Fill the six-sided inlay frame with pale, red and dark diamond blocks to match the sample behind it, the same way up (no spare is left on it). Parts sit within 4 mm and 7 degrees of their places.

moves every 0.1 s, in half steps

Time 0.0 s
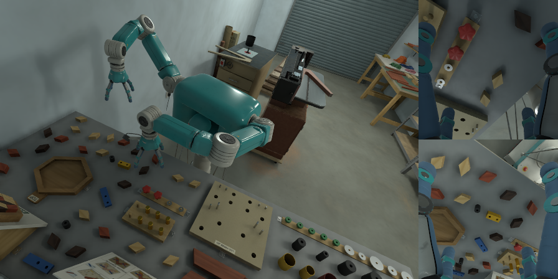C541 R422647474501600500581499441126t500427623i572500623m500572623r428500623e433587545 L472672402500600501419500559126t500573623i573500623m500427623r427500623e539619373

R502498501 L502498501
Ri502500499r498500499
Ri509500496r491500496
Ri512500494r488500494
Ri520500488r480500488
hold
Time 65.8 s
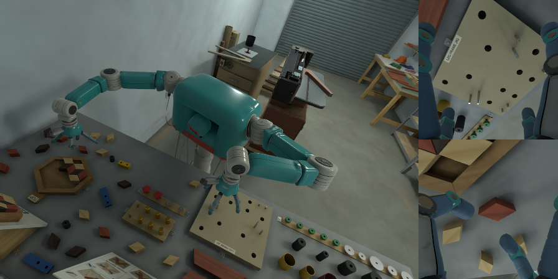C541 R378703436500600500479500598041t500473611i595500609m500527612r405500610e401644506 L546665355500600500419500559126t500573623i573500623m500427623r427500623e619617358

R516500626500488500500
R517512622500490500500
R516536611501492498500
R511556587501494498500
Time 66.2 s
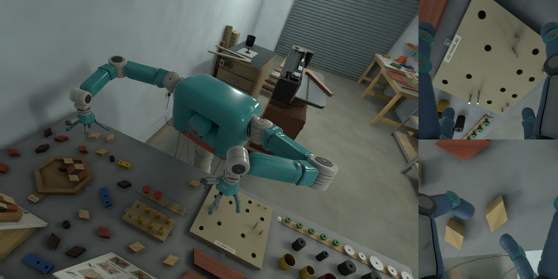C541 R381707462499600500472500596041t500473611i595500609m500527612r405500610e403639531 L547665355500600500419500559126t500573623i573500623m500427623r427500623e619617358

R506562548501496498500
R501552516
R499528502
hold
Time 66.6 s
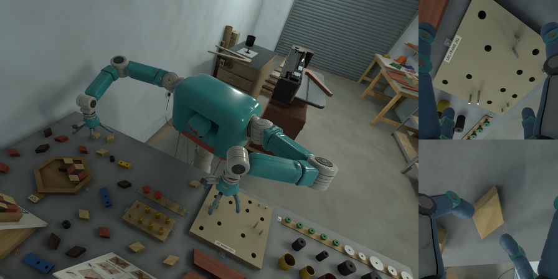C541 R382718468500600500470500595041t500473611i595500609m500527612r405500610e404641534 L546665355500600500419500559126t500573623i573500623m500427623r427500623e619617358

hold
hold
R502506501t500505500i501500499m500494499
R502514501
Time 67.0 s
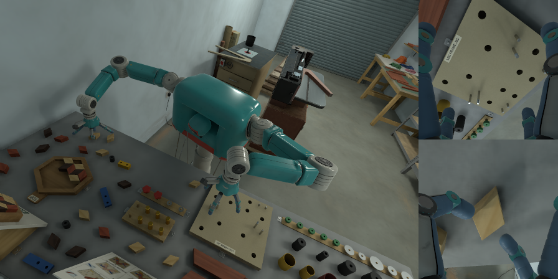C541 R382719469500600500470500595039t500474611i595500609m500526612r405500610e404641534 L547665355500600500419500559126t500573623i573500623m500427623r427500623e619617358

R500510503t500505500
Rt500503500m500495500
Rt500503500m500495500
Rt500503500
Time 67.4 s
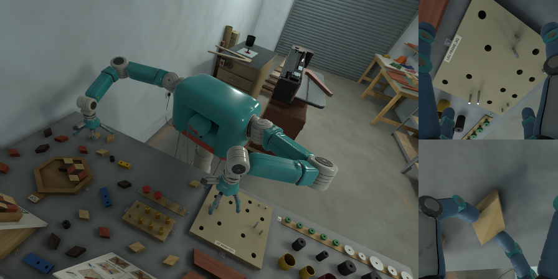C541 R382720469500600500470500595028t500479611i595500610m500520611r404500609e404642534 L547665355500600500419500559126t500573623i573500623m500427623r427500623e619617358

Rt500499500m500499500
R500496500t500502498i500500499m500494497r501500500
R502476501i499500501r502500501
R501450496499504502500t500504498i499500501m500494497r502500502
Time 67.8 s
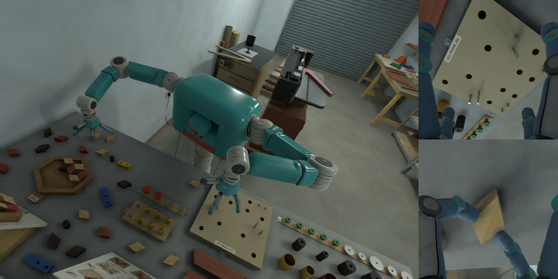C541 R382718469500600500470500595027t500478611i593500611m500519611r407500611e404641534 L546665355500600500419500559126t500573623i573500623m500427623r427500623e619617358

R502426474499518502500t500505498i499500501m500493497r501500501
R503420450500532500500i499500501m500492496
R503442424498548499500t500506497i498500502m500491495r501500501
R502470408498562499500t500507496m500490494
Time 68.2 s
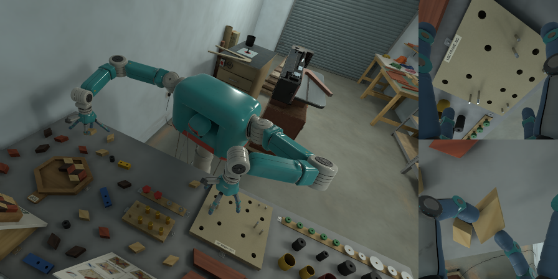C541 R382704458500600500493500600027t500479611i592500612m500519611r408500612e403639528 L547665355500600500419500559126t500573623i573500623m500427623r427500623e619617358

R502488406500568500500t500508496i497500502m500489494r502500502
R502494408500570500500t500508495m500488493
R504498410500570500500t500509495i497500502m500487492r502500502
R504500410499568502500i496500503m500486491
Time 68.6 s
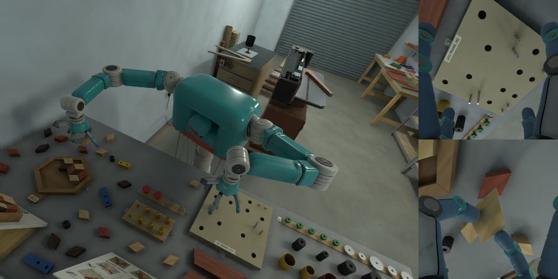C541 R383703438501600500544499590027t500479611i589500614m500519612r410500614e401645508 L547665355500600500419500559126t500573623i573500623m500427623r427500623e619617359

R502506406499566502500t500510494i495500504m500485491r502500501
R502514406500560500500
R504526432500542500500t500511493i498500501m500484489r501500501
R502532464499522502500i501500500m500483489
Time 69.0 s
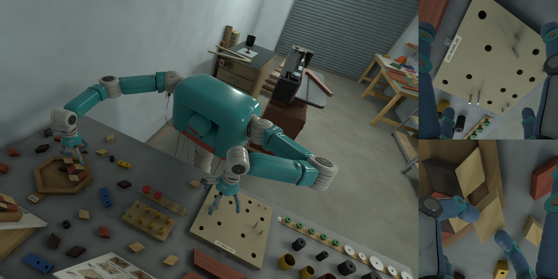C541 R384707419501600501577499564026t500479612i585500618m500519612r415500618e405649488 L547665355500600500419500559126t500573623i573500623m500427623r427500623e619617359

R499520489m500482488r499500499
R500504500499502502500t500512492i501500499
hold
Ri497500502r499500500
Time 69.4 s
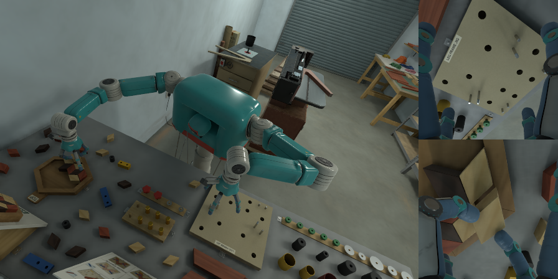C541 R384709417500600500579500561026t500479612i585500617m500519612r417500619e406651486 L547665355500600500419500559126t500573623i573500623m500427623r427500623e619617358

Ri504500497r496500497
Ri506500496r496500497
Ri505500496r496500497
Ri505500496r495500496
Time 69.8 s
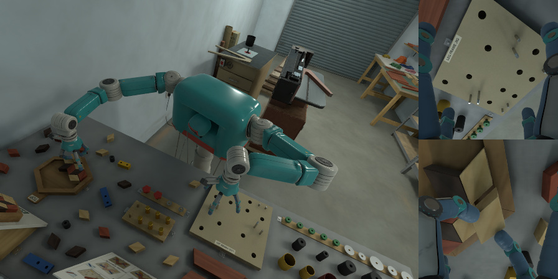C541 R384709417500600500579500561026t500479612i589500615m500519612r414500617e406651487 L547665355500600500419500559126t500573623i573500623m500427623r427500623e619617358

Rr494500495
Ri506500495r494500495
Ri506500495r493500494
Ri506500495r492500493
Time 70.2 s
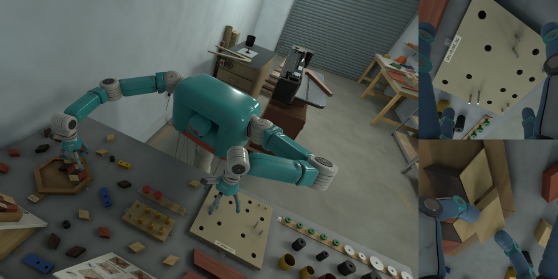C541 R383709417500600500579500561026t500479612i594500611m500519612r408500611e406651487 L546665355500600500419500559126t500573623i573500623m500427623r427500623e619617358

hold
hold
R503498500
R504502501
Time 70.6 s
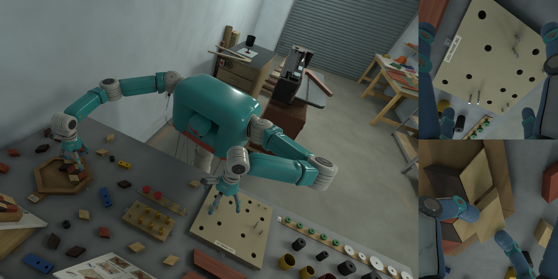C541 R384709417500600500579500561026t500479612i598500607m500519612r402500607e406651487 L546665355500600500419500559126t500573623i573500623m500427623r427500623e619617358

R504504501
R502506501
R500508500
R500508497
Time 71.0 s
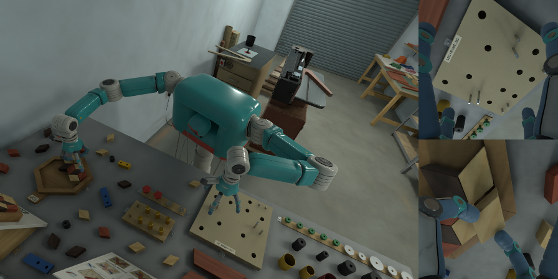C541 R384711417500600500579500561026t500479612i598500607m500519612r402500607e406652486 L547665355500600500419500559126t500573623i573500623m500427623r427500623e619617358

R500506497
R500504497
R498506499
R500506500
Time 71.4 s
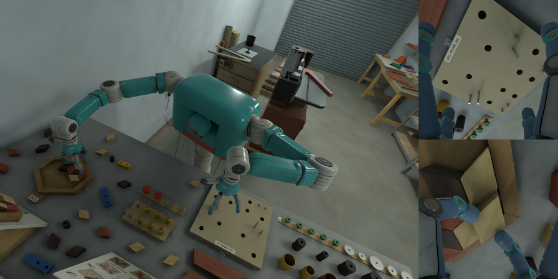C541 R384713416500600500579500561026t500479612i598500607m500519612r402500607e407653485 L547665355500600500419500559126t500573623i573500623m500427623r427500623e619617358

R502508501
R502508504
R502506504
R502502501
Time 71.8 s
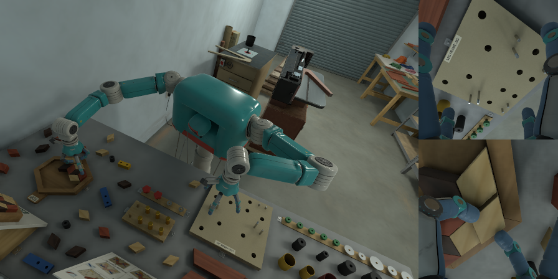C541 R384716416500600500579500561026t500479612i598500607m500519612r402500607e407654485 L546665355500600500419500559126t500573623i573500623m500427623r427500623e619617358

hold
R502498501
hold
hold
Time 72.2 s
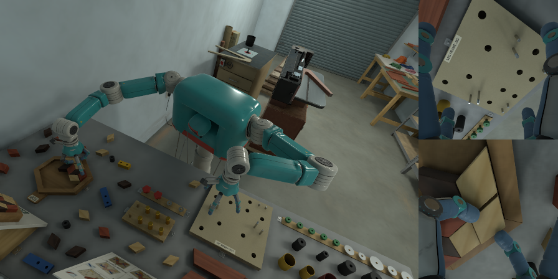C541 R384716416500600500579500561026t500479612i598500607m500519612r402500607e407654485 L546665355500600500419500559126t500573623i573500623m500427623r427500623e619617358

hold
Rt500507496i501500499m500489494
R502498501t500501500i500500499m500499500
Rt500499500i499500500m500501500
Rt500497500i500500501m500503500
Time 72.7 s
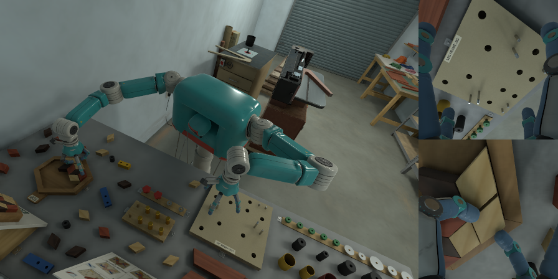C541 R384716416500600500579500561027t500479612i597500607m500519612r402500607e407654485 L547665355500600500419500559126t500573623i573500623m500427623r427500623e619617358

Rt500495500i499500501m500504500
R502494501t500493500i499500502m500508500r500500501
R502480501i500500501r501500501
R502460504500498500500t500498499m500504499
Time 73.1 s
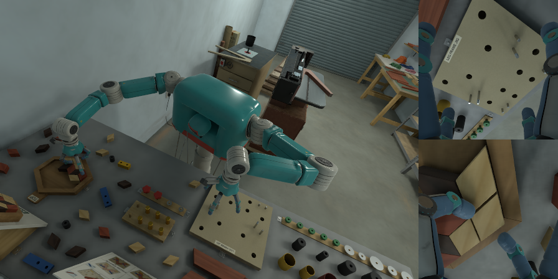C541 R384715416500600500579500561039t500472612i597500608m500525612r402500607e407653485 L546665355500600500419500559126t500573623i573500623m500427623r427500623e619617358

R512438514500486500500r502500502
R524424528500472500500t500501500
R532440537500450500500
R535466542500432500500
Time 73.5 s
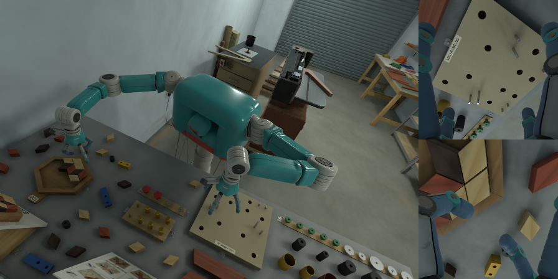C541 R388701421499600500564501577040t500473611i596500609m500527611r404500608e403647493 L547665355500600500419500559126t500573623i573500623m500427623r427500623e619617358

R534486541501424498500
R532494537501424498500
R532496537501424498500
R532498537500424500500
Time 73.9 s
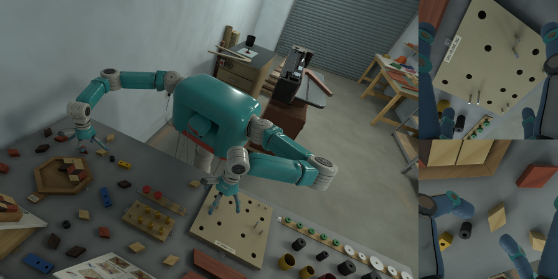C541 R395700430500600500511500599040t500473611i596500609m500527611r404500608e402645503 L546665355500600500419500559126t500573623i573500623m500427623r427500623e619617358

R532502540500424500500
R534510541501426498500
R529542535501440498500
R522572527502458501500
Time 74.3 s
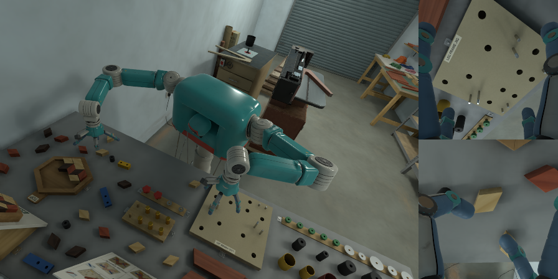C541 R402704438500600500459500591040t500473611i596500609m500527611r404500609e401645511 L547665355500600500419500559126t500573623i573500623m500427623r427500623e619617358

R512576514500478500500e502524507
R505560504500492500500e502522497
R502532501
R500510503
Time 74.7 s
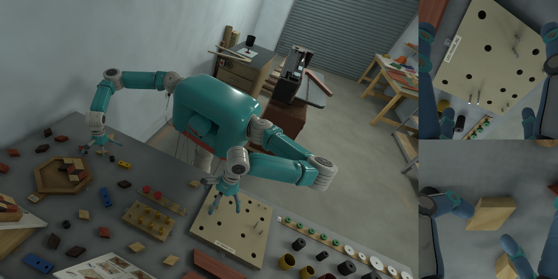C541 R404718440500600501450499587040t500473611i596500609m500527611r404500609e402650511 L546665355500600500419500559126t500573623i573500623m500427623r427500623e619617358

hold
hold
R500504500t500505500m500496500
R500512500t500506500m500495500
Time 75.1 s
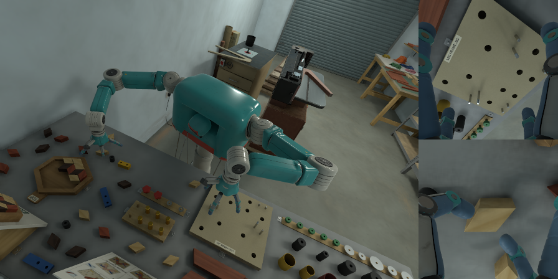C541 R403718440500600500450500587039t500474611i596500609m500526611r404500609e402650512 L547665355500600500419500559126t500573623i573500623m500427623r427500623e619617358

hold
R502502501t500504500m500495500
R502498501t500503500m500495500
Rt500498500m500499500
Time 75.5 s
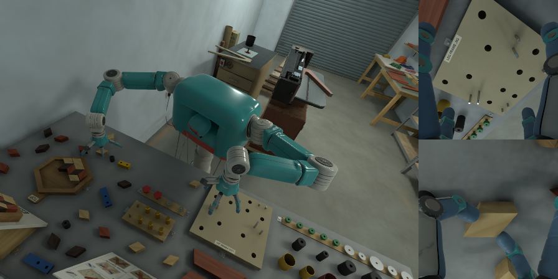C541 R403720440500600500450500587030t500479612i596500609m500522612r404500609e402651511 L547665355500600500419500559126t500573623i573500623m500427623r427500623e619617358

Rt500503497i499500500m500493496r502500502
R502494501t500507494i497500503m500487491r505500504
R502472501i495500504m500488493
R500442500t500508496i496500503m500488494r505500504
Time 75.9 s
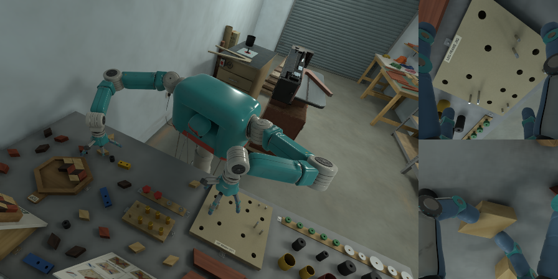C541 R403718440500600500450500587027t500479610i592500612m500520610r408500612e402650512 L546665355500600500419500559126t500573623i573500623m500427623r427500623e619617358

R502410501t500509495i496500503m500487493r505500504
R502392501i495500504m500486492r505500504
R502404501t500511494i494500504m500485491r506500504
R502432501m500484490r506500504
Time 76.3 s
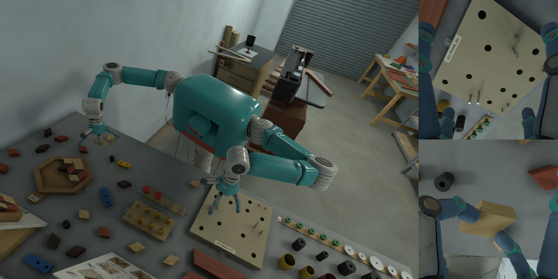C541 R403698440500600500450500587027t500479611i587500616m500519611r413500616e401641513 L547665355500600500419500559126t500573623i573500623m500427623r427500623e619617358

R500464500t500512493i498500502m500483490r505500503
Ri497500502m500483489r505500503
hold
R502498501r504500502
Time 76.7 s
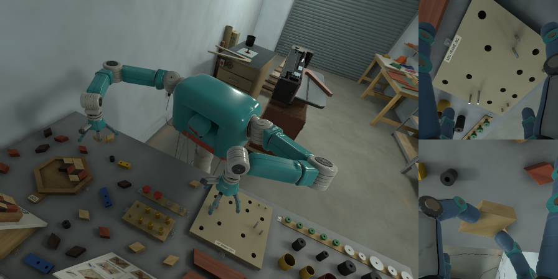C541 R403694440500600501450499587027t500480611i583500619m500520611r419500619e401639513 L546665355500600500419500559126t500573623i573500623m500427623r427500623e619617358

hold
B501500500
Rr503500501 B503500500
hold
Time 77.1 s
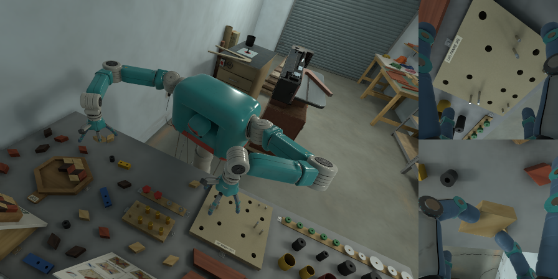C541 R403694439500600501450499587027t500480611i582500619m500520611r422500621e400639512 L546665354500600500419500559126t500573623i573500623m500427623r427500623e619617358

B501500508
Rr502500501 B500500522
R503496502498498499500 B500500539
R503496500 L504498501 B500501552
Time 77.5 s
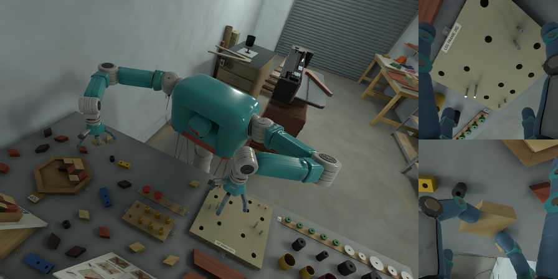C541 R406694430500600500443500582027t500480611i582500619m500520611r424500622e398639504 L555665356500600500415500552126t500573623i573500623m500427623r427500623e625617363

R501498496 B500503562
L503498500 B500504567
B500506566
B500509559
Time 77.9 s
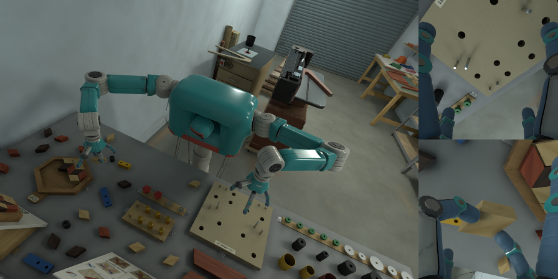C541 R416694404500600500428500569027t500480611i582500619m500520611r425500622e394639477 L577665362500600500406500535126t500573623i573500623m500427623r427500623e644617382

B500511549
B500513535
B500514519
R499496504 L497498500
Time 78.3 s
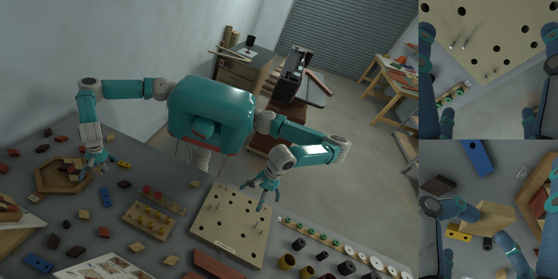C541 R422694393500600500422500563027t500480611i582500619m500520611r425500622e394639461 L586665365500600500404500527126t500573623i573500623m500427623r427500623e653617394

R498496506 L498496503
L499496504
hold
hold
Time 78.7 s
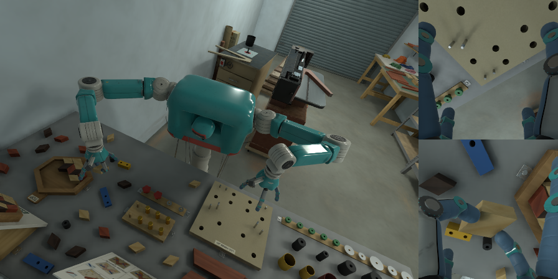C541 R422694394500600500422500563027t500480611i582500619m500520611r425500622e394639462 L586665365500600500404500526126t500573623i573500623m500427623r427500623e652617394

R500496503
hold
hold
hold
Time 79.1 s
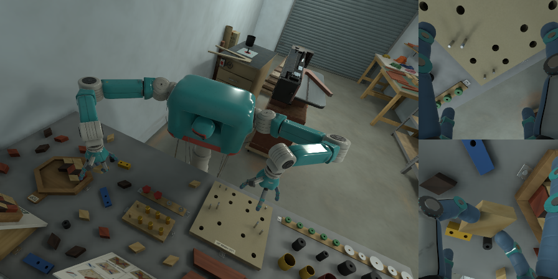C541 R422694394500600500422500563027t500480611i582500619m500520611r425500622e394639462 L586665366500600500404500526126t500573623i573500623m500427623r427500623e653617395

hold
R472500504500510500500 B500500500
R438502505500522500500
R409504511500538500500
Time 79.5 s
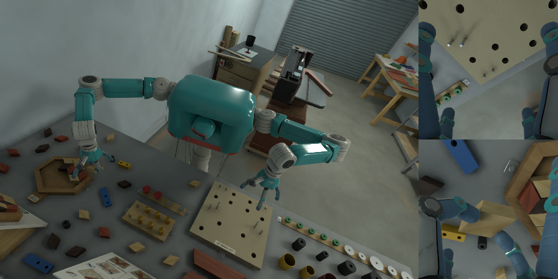C541 R413694395500600500430500571027t500480611i582500619m500520611r425500622e393639464 L586665366500600500403500526126t500573623i573500623m500427623r427500623e653617396

R387508512500554500500
R381512510499562502500 L498498499
R383514511499562502500
R390528511499554502500
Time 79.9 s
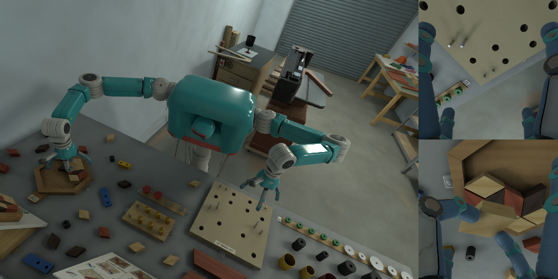C541 R387698396500600500468500595027t500480611i582500619m500520611r425500622e391639469 L586665366500600500403500526126t500573623i573500623m500427623r427500623e653617395

R406546511499544502500 L499498502
R440554506500528500500
R472548504500514500500
R493526502
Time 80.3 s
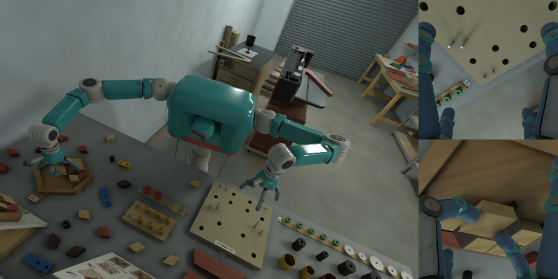C541 R376709397501600500486500599027t500480611i582500619m500520611r425500622e392644467 L586665366500600500403500526126t500573623i573500623m500427623r427500623e653617395

R500506503
hold
hold
R500496500
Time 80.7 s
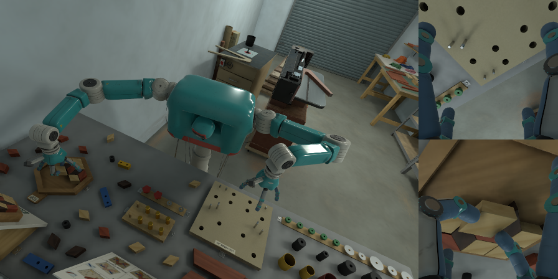C541 R376710397500600500486500599027t500480611i582500619m500520611r425500622e392644467 L586665366500600500404500526126t500573623i573500623m500427623r427500623e652617395

L503496502
Ri504500497r490500495
R503498500i505500497
Ri505500496r490500494
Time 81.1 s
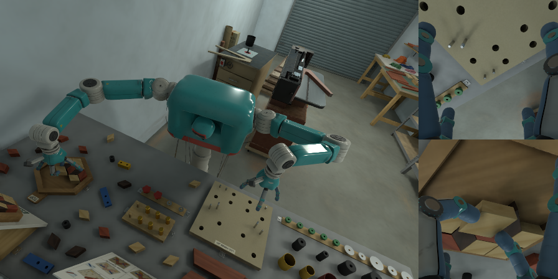C541 R376710397500600500486500599027t500480611i585500617m500520611r417500618e392644467 L586665366500600500404500526126t500573623i573500623m500427623r427500623e653617395

Ri506500496r491500494
Rr492500494
Rr492500494
Ri504500497r493500494
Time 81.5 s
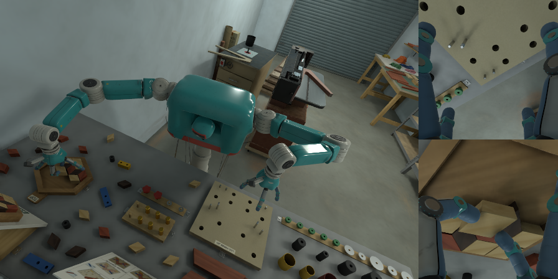C541 R376710397500600500486500599027t500480611i589500615m500520611r408500612e392644467 L586665366500600500404500526126t500573623i573500623m500427623r427500623e653617395

Ri504500497r493500494
hold
hold
R498498503
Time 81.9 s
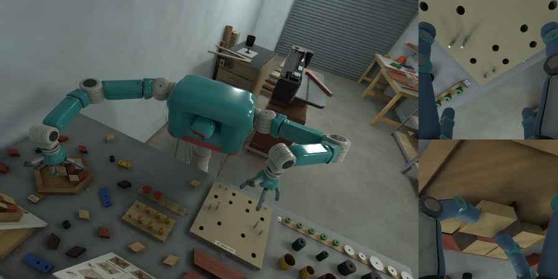C541 R376710397500600500486500599027t500480611i592500612m500520611r403500607e392644467 L586665366500600500404500526126t500573623i573500623m500427623r427500623e653617395

R495500506
R495500509
R495502509
R498506506
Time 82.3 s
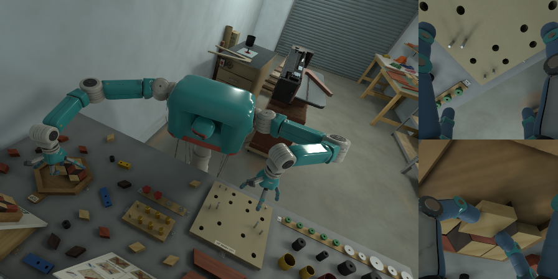C541 R375711398500600500486500599027t500480611i592500612m500520611r403500607e392645468 L586665366500600500404500526126t500573623i573500623m500427623r427500623e653617395

R500508503
R502506504
R502506504
R502506504
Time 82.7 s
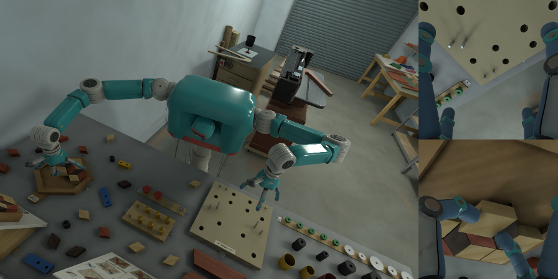C541 R375713399500600500486500599027t500480611i592500612m500520611r403500607e392645469 L586665366500600500404500526126t500573623i573500623m500427623r427500623e653617395

R502506504
R500506503
R500508503
R500508503
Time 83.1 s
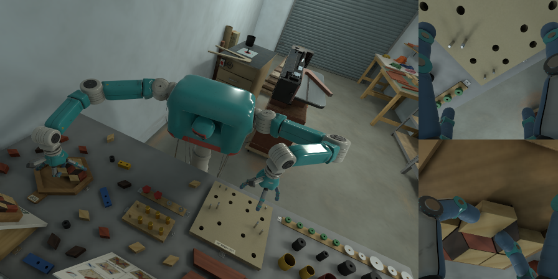C541 R375715399501600500486500599027t500480611i592500612m500520611r403500607e392646469 L586665366500600500404500526126t500573623i573500623m500427623r427500623e653617395

R500508503
hold
hold
hold
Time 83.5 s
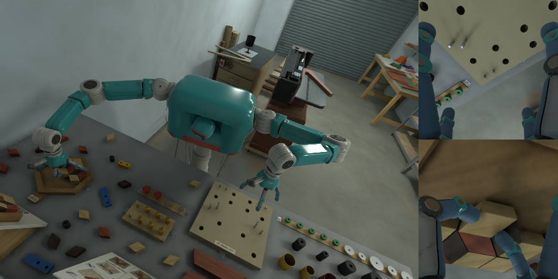C541 R375716399501600500486500599027t500480611i592500612m500520611r403500607e392647469 L586665366500600500404500526126t500573623i573500623m500427623r427500623e653617395

R502498501t500506497i502500498m500491495
Rt500501500i501500500m500499500
Rt500498500m500501500
Rt500497500m500503500
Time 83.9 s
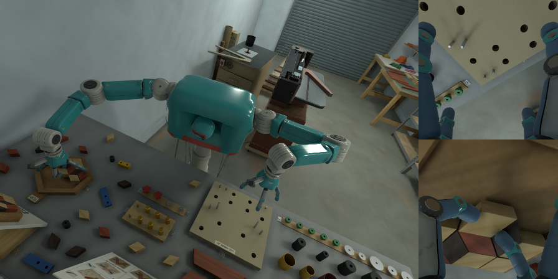C541 R375716399500600500486500599027t500479612i592500612m500520611r403500607e392647469 L586665366500600500404500526126t500573623i573500623m500427623r427500623e653617395

Rt500495500m500505500
R499494502t500495500i502500499m500507500r500500501
R500480503i503500498m500505500r501500501
R501466511
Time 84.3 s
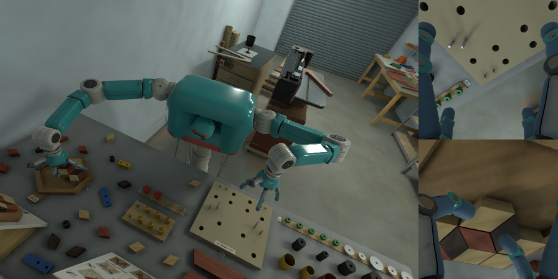C541 R375714400500600500486500599039t500474612i595500610m500526611r403500608e392646469 L586665366500600500404500526126t500573623i573500623m500427623r427500623e653617395

R505462549500502500500i502500498
R508466592500504500500r498500498
R509478616499506502500
R511494624500508500500i503500498r497500497
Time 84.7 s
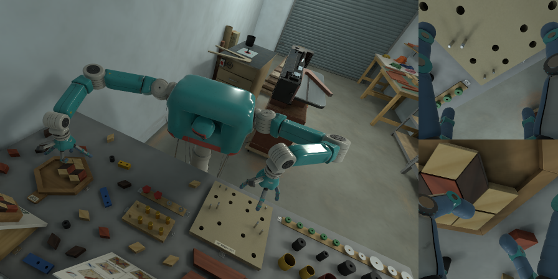C541 R377709420499600500490500600040t500473612i594500611m500527611r405500610e389636486 L586665366500600500404500526126t500573623i573500623m500427623r427500623e653617395

R512510623501508498500i502500498
R510524611500506500500i503500498
R507538576500504500500i501500499r498500498
R502544540r498500498
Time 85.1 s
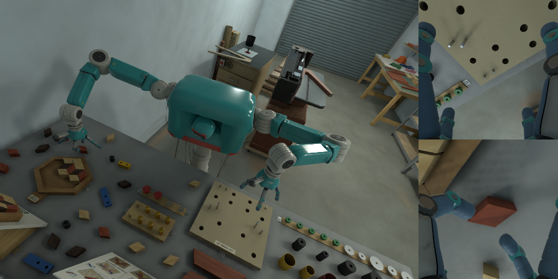C541 R379715440500600500494500600040t500473612i596500609m500527611r406500611e392624501 L586665366500600500404500526126t500573623i573500623m500427623r427500623e653617395

R500530513
Ri501500499
Ri502500498r498500498
hold
